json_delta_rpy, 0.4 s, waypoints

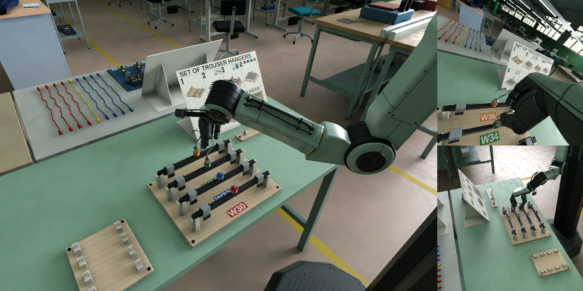R 578 97 190, 11 3 -99, 59 -80 5, 23, tips 24 37 147, 27 80 150, 5 77 148, -16 81 145. Base. Camera 177 621 709, 43 -64 -63, -82 -57 2

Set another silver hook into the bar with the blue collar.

{"arm": {"position": {"x": -0.8, "y": -11.4, "z": 26.9}, "rotation": {"roll": -1.6, "pitch": 0.8, "yaw": 12.3}, "grip": 0.34, "thumb": {"thumb_x": -3.0, "thumb_y": -9.6, "thumb_z": 0.9}, "index": {"index_x": 0.0, "index_y": 6.4, "index_z": 0.0}, "middle": {"middle_x": 0.4, "middle_y": 8.2, "middle_z": 1.1}, "ring": {"ring_x": 0.0, "ring_y": 5.5, "ring_z": 0.0}}}
